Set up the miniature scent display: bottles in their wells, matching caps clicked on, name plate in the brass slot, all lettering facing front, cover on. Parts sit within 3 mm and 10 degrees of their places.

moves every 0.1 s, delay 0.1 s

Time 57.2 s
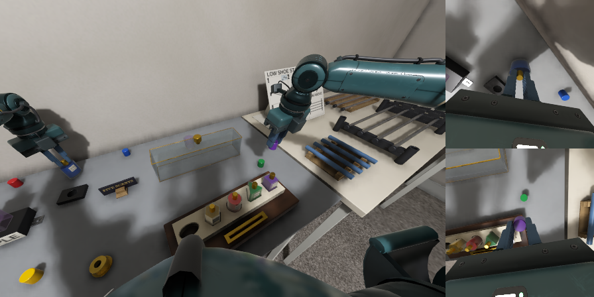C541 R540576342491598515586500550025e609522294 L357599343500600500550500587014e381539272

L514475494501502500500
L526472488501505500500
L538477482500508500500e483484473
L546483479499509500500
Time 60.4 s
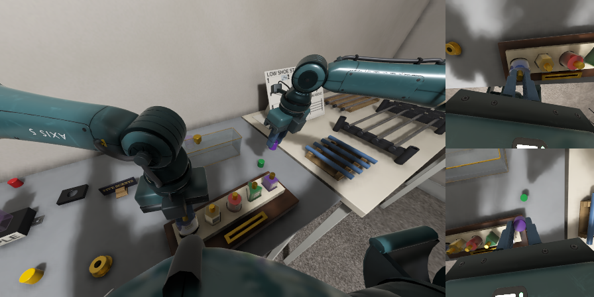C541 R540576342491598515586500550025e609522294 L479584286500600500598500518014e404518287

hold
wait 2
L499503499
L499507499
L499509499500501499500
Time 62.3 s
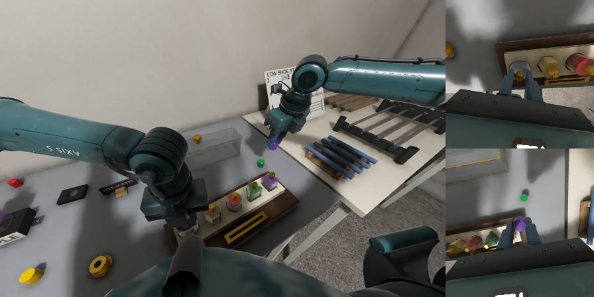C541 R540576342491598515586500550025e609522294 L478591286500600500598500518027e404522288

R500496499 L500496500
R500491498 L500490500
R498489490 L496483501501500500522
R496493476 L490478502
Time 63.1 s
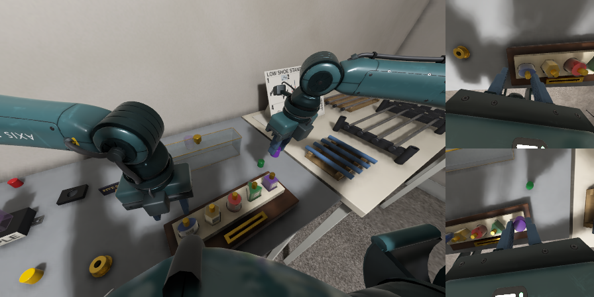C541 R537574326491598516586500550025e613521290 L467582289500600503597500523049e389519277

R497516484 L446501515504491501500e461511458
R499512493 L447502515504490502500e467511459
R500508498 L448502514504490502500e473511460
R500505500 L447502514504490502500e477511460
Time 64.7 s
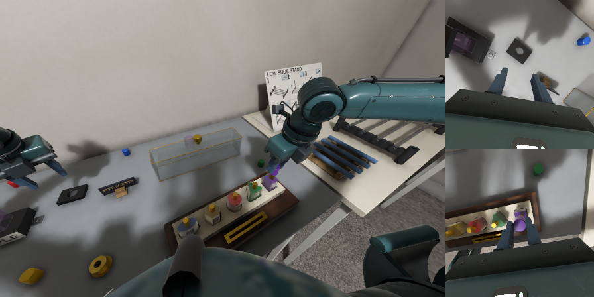C541 R536581320491598516586500550025e613523290 L375584314481597518568500573049e365534232

L446501514503490504500e501499506
L447501514503490503500
L447501515503490504500
L448502514503490504500
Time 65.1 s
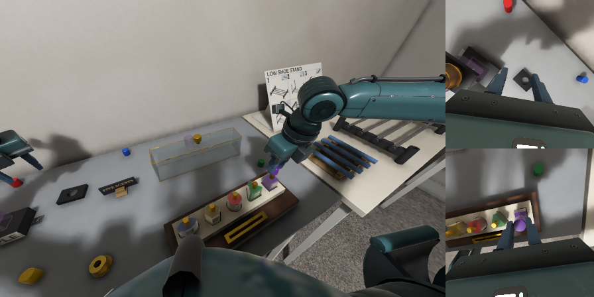C541 R536580320491598516586500550025e613523290 L352585320474595518557500582049e365533235

L448506514503490504500
L448511514502490504500
L451517514502490504500
L453523513502490504500
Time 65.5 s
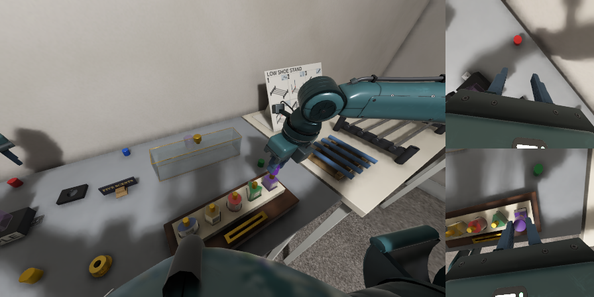C541 R536580320491598516586500550025e613523290 L330588326466593516544500590049e367534245

L460527511502492504500
L470528509501495503500
L482524507501497502500
L492518504
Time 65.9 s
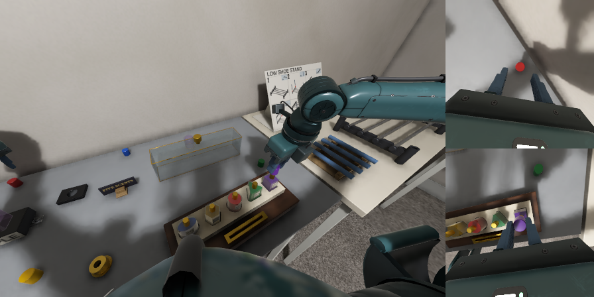C541 R536580320491598516586500550025e613523290 L314599330461591514534500594049e372540257

L498512502
L500506501
L501504501
L500502501
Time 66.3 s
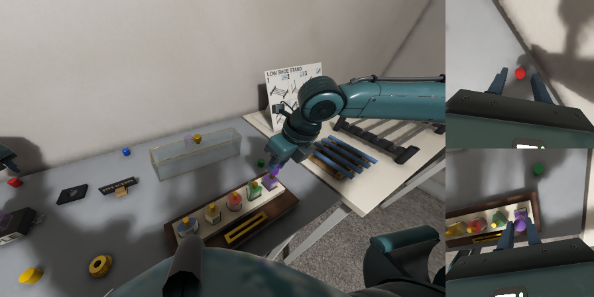C541 R536580320491598516586500550025e613523290 L313603330460591514534500594049e372541258

hold
hold
hold
hold
R501505501 L499505502501500503490
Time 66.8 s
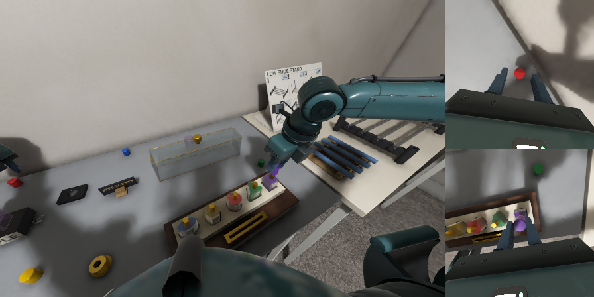C541 R536580320491598516586500550025e613523290 L313604331460591515534500594049e373542259

R501509501 L497510504502500507500
R501511500 L497514503
R500511500 L498513500501500502500
R500510500 L500509500
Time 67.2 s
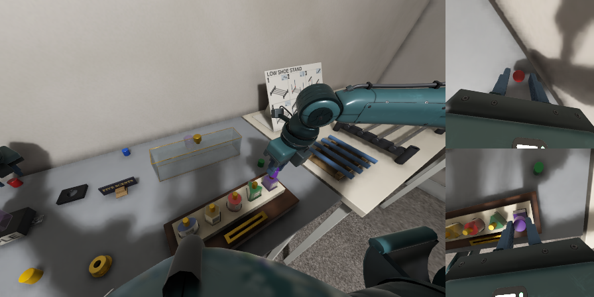C541 R536585321491598515587500550025e613525291 L312609332455588516534500594039e372544258

R500509500 L500505500
R500507500
R500507500 L500501500
R500508500500500500500
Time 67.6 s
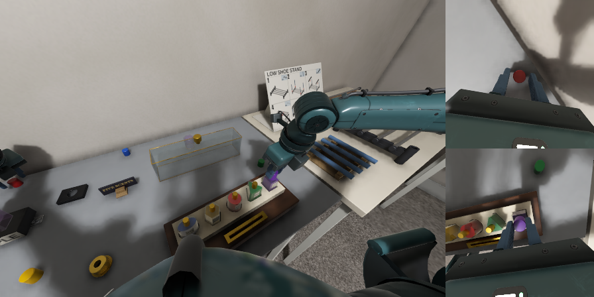C541 R536587321491598516586499550025e613526291 L312610332454587517534500594039e373544259

R500510500
R500512500e500501501
R500514500e499501502
R500515500
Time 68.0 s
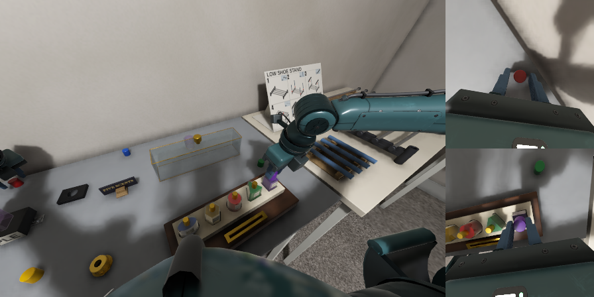C541 R536588321491598517586499550026e613526291 L312610332454587517534500594039e373544259

R500514500
hold
L500500501500500500461
hold
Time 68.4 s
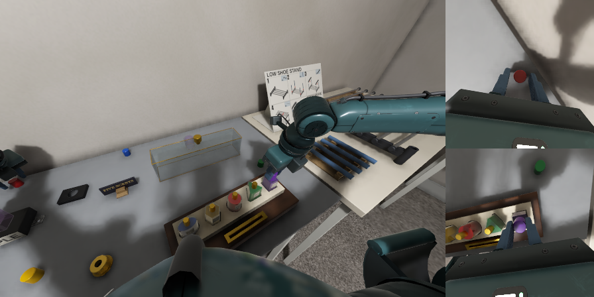C541 R536589321491598517586499550025e613526291 L312611332455587517534500594037e373545259

hold
hold
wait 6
L500501502
hold
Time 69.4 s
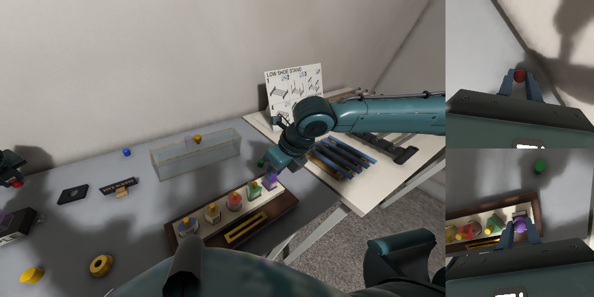C541 R536589321491598517586499550025e613526291 L312611332454587517534499594025e373545259

hold
L500501502
hold
hold
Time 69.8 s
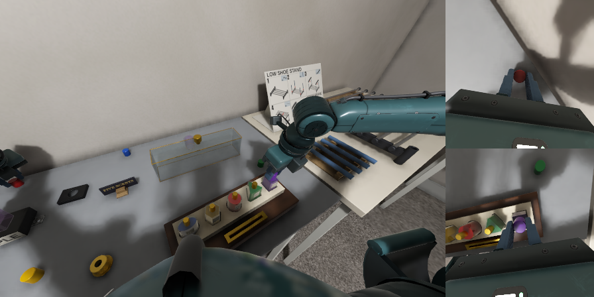C541 R536589321491598517586499550025e613526292 L312611332454587517534499594025e373545259

R501508499
R501504499
R500500500
R500497500
R500495500
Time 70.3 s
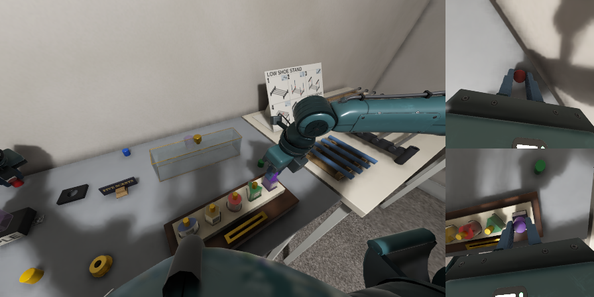C541 R536589321491598516586500550025e613526291 L312610332454587517534500594025e373545259

R500495500
hold
R500499500
hold
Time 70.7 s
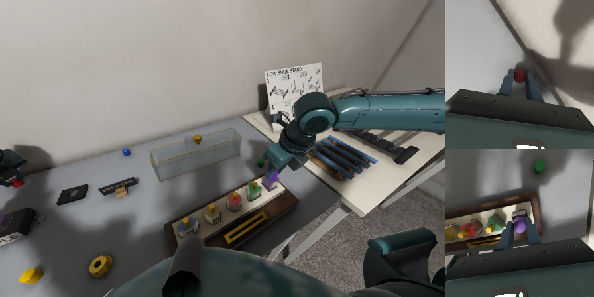C541 R536587321491598516586500550025e613526291 L312611332454587517534500594025e373545259

hold
R500502500
R500503500
R500503500
R500502500
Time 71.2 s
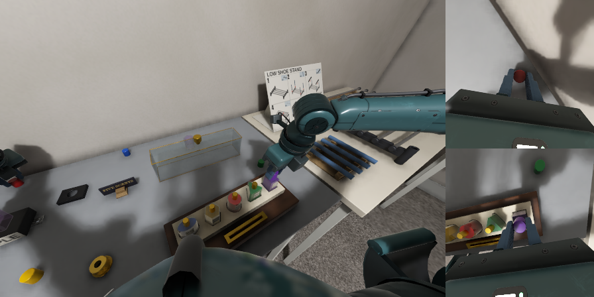C541 R536588321491598516586500550025e613526291 L312611332454587517534500594025e373545259

hold
R500501500500500500513
hold
hold
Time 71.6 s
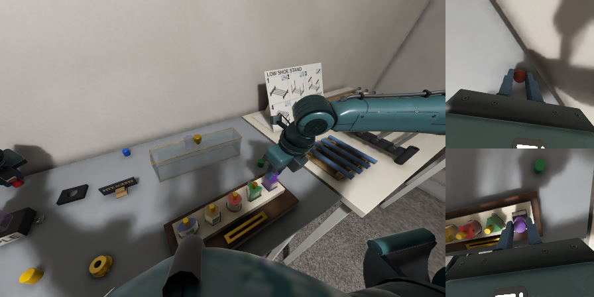C541 R536589321491598516586500550035e613526291 L312611332454587517534500594025e373545259

hold
R499499500 L500500500
R499493500 L502493499
R500487501500500500512 L506484499
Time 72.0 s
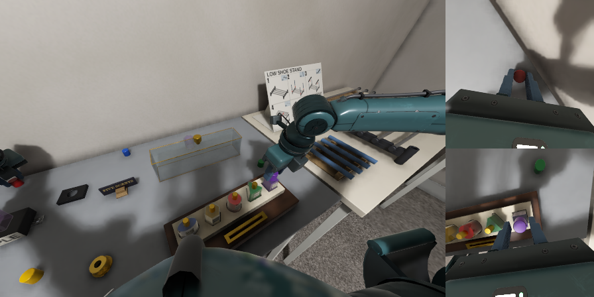C541 R536587321491598516586500550038e613526291 L312610332454587517534500594025e372544258

R501481505 L518474497
R501480511499500500500 L531469495500501500500
R502489526497500498500 L541468494500502500500
R503502540495500497500e484494516 L546470494499503499500
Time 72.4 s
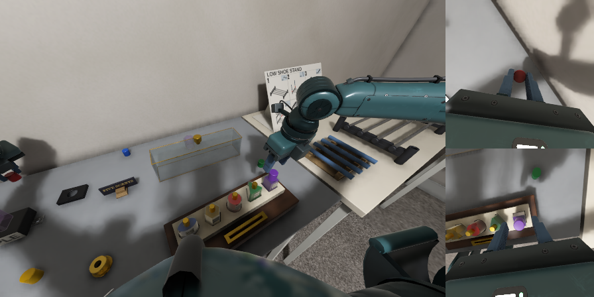C541 R537580326492599514586500550050e612524292 L324597330454587518535499593025e368537248

R503515546494500497500 L549473494499503499500
R503525544495500497500 L551475493500503500500
R503532541495500497500 L553479492500503500500e498490488
R503535537496500497500 L554484493499503499500e499492492
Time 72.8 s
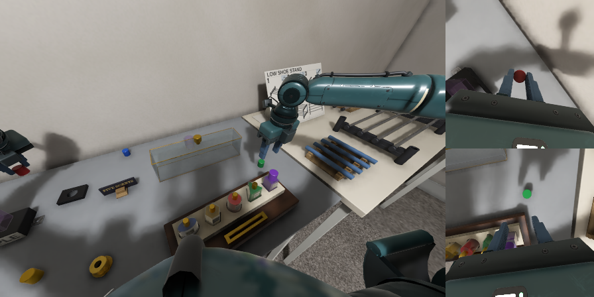C541 R538589345496600505586501550050e603525301 L345586327455587520540499592025e366533241

R503534530496500497500 L555490493499503499500e500496498
R502529521497500497500 L556494492500503500500e501496502
R501522511 L557496492500503500500
R500514505 L557496492499503499500
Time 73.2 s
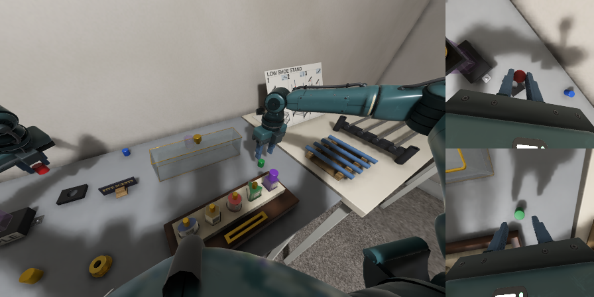C541 R539601354500600500586500550050e596529307 L369583323456587522544499590025e366531240

R500508502 L558497492499503499500
R500505501 L557497493500503500500
L556497493500503500500
L557497492500503499500
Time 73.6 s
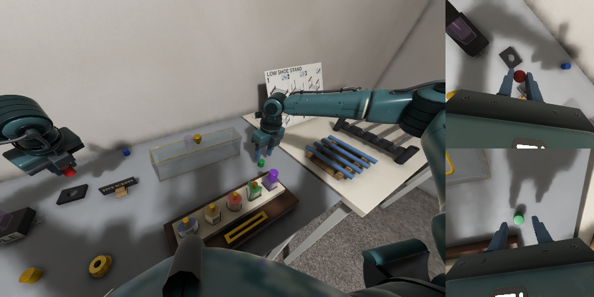C541 R539604355500600500586500550050e595531308 L393581320457587524548499588025e369529248

L556497492499503499500e514489530
L556497492499503500500e518487534
L556496493500503500500e522487536
L556496493500503500500e526488537
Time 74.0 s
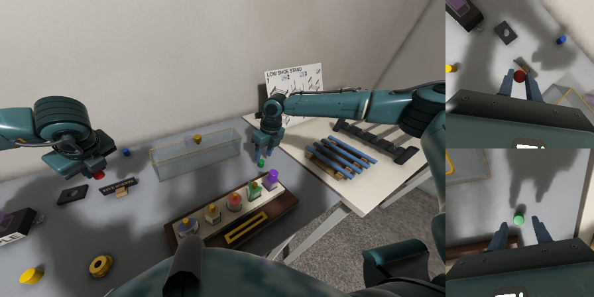C541 R539604355500600500586500550050e595531308 L417580316459587526552499586025e376524262

L556496493500503500500
L557497492500503500500
L556497492500503499500e541480534
L556497493500503499500e545477531
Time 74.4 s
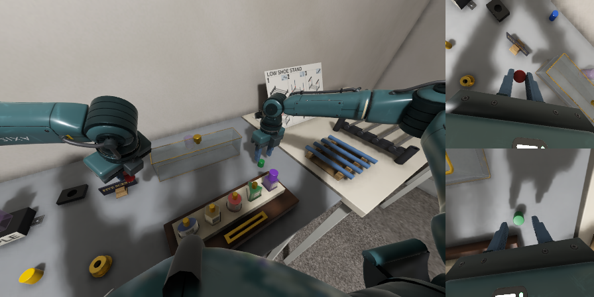C541 R539604355500600500586500550050e596531308 L442578312460587528555499583025e392518278

L556496493500503500500e548482529
L557496492500503499500e552480524
L556496493500503499500e553481519
L555496493500503500500
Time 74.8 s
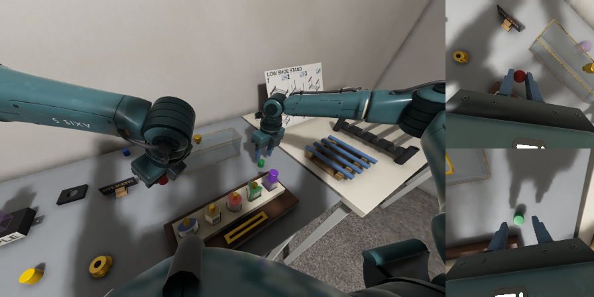C541 R539604355500600500586500550050e595531308 L465577309461587529559499581025e414509288

L557497492500504500500
L557496492500504499500e554496510
L556496492500503499500e555487501
L554498493500503499500e555489497
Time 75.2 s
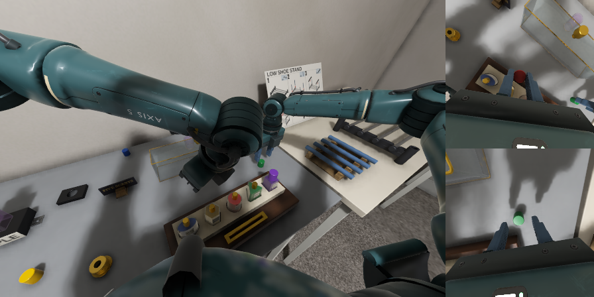C541 R539604355500600500586500550050e595531308 L490575305463587531562499578025e437506292

L549503493
L540507494
L524510497500501500500
L511511499
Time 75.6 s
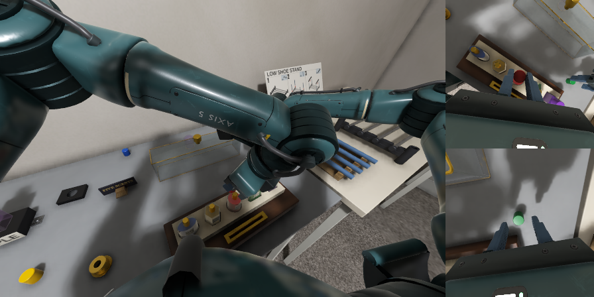C541 R539604355500600500586500550050e595531308 L507577303463587532564499577025e455507292

L503509500
L500506500
hold
hold
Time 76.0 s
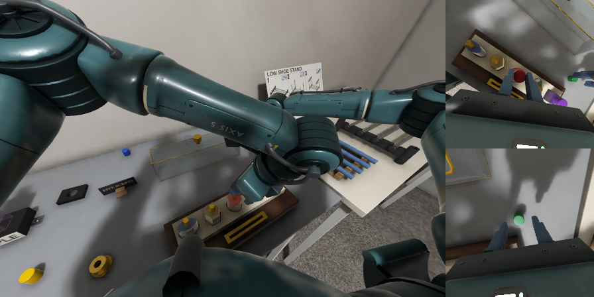C541 R539604355500600500586500550050e595531308 L507580303463587532564499577025e456509292

L500500501
hold
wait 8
L500500499
L500500498
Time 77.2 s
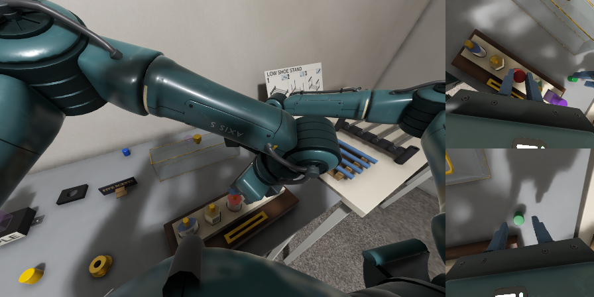C541 R539604355500600500586500550050e595531308 L507580303463587532564499577025e456509292

hold
hold
hold
R499507498500500500490 L499505501
R498513497 L499510501
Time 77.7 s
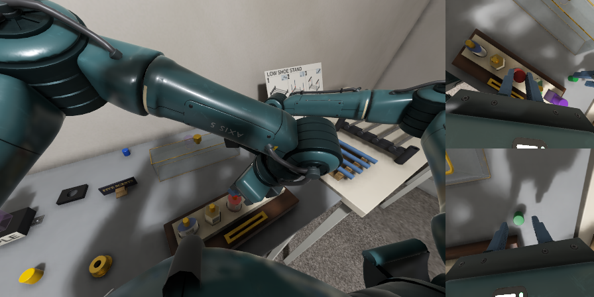C541 R539604355500600500586500550050e595531308 L507580302463587532564499577025e456509292

R499515498 L499512501
R500513500e497501502 L500511500
R500510500e497501502 L500511499
R500506500 L500510500
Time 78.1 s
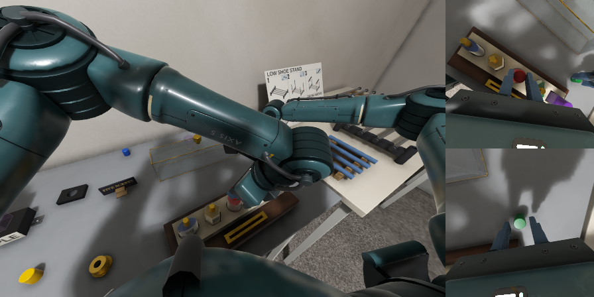C541 R538610354500600500586500550040e594532309 L507585303463587532564499576025e457511293

R500503500 L500508500
L500506500
L499509499500500500500
L499511499
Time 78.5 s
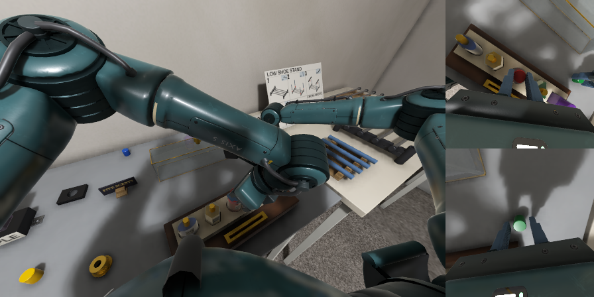C541 R538611354500600500586500550040e595533309 L507587303463587533564498577025e457512293

L499513499
L499514499
L499515499
R500500501499500500460 L499514499
